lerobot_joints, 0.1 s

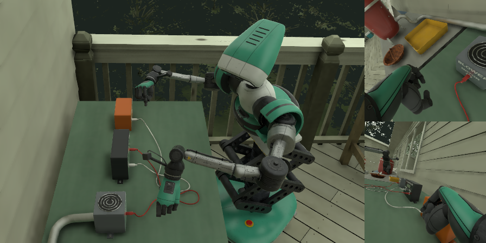R joints 8 47 26 102 121 -65 -44, 514 -329 816, 24 70 -67, 69 37 63, 0, tips 21 44 80, 17 46 124, 6 44 75, -10 40 66, -22 38 60. L joints 111 56 -84 89 61 -92 94, 652 345 839, 4 -18 -98, -48 -87 14, 10, tips 18 -29 106, 18 -65 108, 7 -43 74, -10 -41 66, -21 -39 59. Torso joints 100. Base. Camera 945 1201 1933, -30 -73 -61, -94 35 5
{"right_j1.pos": 7.7, "right_j2.pos": 47.2, "right_j3.pos": 26.3, "right_j4.pos": 102.3, "right_j5.pos": 121.2, "right_j6.pos": -64.9, "right_j7.pos": -43.9, "right_grip.pos": 0, "right_thumb_x.pos": 20.8, "right_thumb_y.pos": 43.6, "right_thumb_z.pos": 80.4, "right_index_x.pos": 17.4, "right_index_y.pos": 46.4, "right_index_z.pos": 124.0, "right_middle_x.pos": 6.1, "right_middle_y.pos": 43.5, "right_middle_z.pos": 74.8, "right_ring_x.pos": -9.6, "right_ring_y.pos": 39.7, "right_ring_z.pos": 66.3, "right_little_x.pos": -22.1, "right_little_y.pos": 38.3, "right_little_z.pos": 59.6, "left_j1.pos": 110.6, "left_j2.pos": 56.4, "left_j3.pos": -83.9, "left_j4.pos": 89.0, "left_j5.pos": 61.1, "left_j6.pos": -92.3, "left_j7.pos": 94.1, "left_grip.pos": 10, "left_thumb_x.pos": 17.8, "left_thumb_y.pos": -29.2, "left_thumb_z.pos": 106.1, "left_index_x.pos": 17.8, "left_index_y.pos": -64.8, "left_index_z.pos": 107.6, "left_middle_x.pos": 6.6, "left_middle_y.pos": -43.4, "left_middle_z.pos": 73.8, "left_ring_x.pos": -9.7, "left_ring_y.pos": -40.7, "left_ring_z.pos": 66.2, "left_little_x.pos": -21.1, "left_little_y.pos": -39.4, "left_little_z.pos": 59.4, "t1.pos": 100.2, "forward.pos": 0.0, "left.pos": 0.0, "turn_left.pos": 0.0}

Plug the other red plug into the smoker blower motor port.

{"right_j1.pos": 7.7, "right_j2.pos": 47.2, "right_j3.pos": 26.3, "right_j4.pos": 102.3, "right_j5.pos": 121.1, "right_j6.pos": -64.9, "right_j7.pos": -43.9, "right_grip.pos": 0, "right_thumb_x.pos": 21.2, "right_thumb_y.pos": 43.9, "right_thumb_z.pos": 80.4, "right_index_x.pos": 17.1, "right_index_y.pos": 47.5, "right_index_z.pos": 124.7, "right_middle_x.pos": 6.1, "right_middle_y.pos": 43.5, "right_middle_z.pos": 74.7, "right_ring_x.pos": -9.7, "right_ring_y.pos": 39.7, "right_ring_z.pos": 66.2, "right_little_x.pos": -22.0, "right_little_y.pos": 38.1, "right_little_z.pos": 60.1, "left_j1.pos": 110.8, "left_j2.pos": 57.4, "left_j3.pos": -83.5, "left_j4.pos": 89.8, "left_j5.pos": 61.8, "left_j6.pos": -92.4, "left_j7.pos": 92.6, "left_grip.pos": 10, "left_thumb_x.pos": 17.9, "left_thumb_y.pos": -28.6, "left_thumb_z.pos": 106.1, "left_index_x.pos": 17.3, "left_index_y.pos": -64.6, "left_index_z.pos": 107.6, "left_middle_x.pos": 6.6, "left_middle_y.pos": -43.8, "left_middle_z.pos": 73.9, "left_ring_x.pos": -9.7, "left_ring_y.pos": -40.8, "left_ring_z.pos": 65.8, "left_little_x.pos": -21.7, "left_little_y.pos": -39.4, "left_little_z.pos": 58.7, "t1.pos": 100.1, "forward.pos": 0.0, "left.pos": 0.0, "turn_left.pos": 0.0}
